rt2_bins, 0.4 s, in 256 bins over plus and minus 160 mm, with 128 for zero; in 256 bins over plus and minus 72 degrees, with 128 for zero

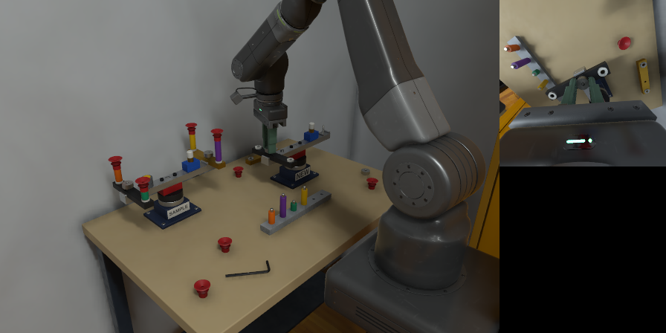R 539 -122 935, 0 0 -100, 92 -40 0, 23. Base. Camera -165 622 1380, 65 -62 -44, -70 -72 -2

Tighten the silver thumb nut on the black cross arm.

0 128 128 128 128 128 98 255 128 128 128
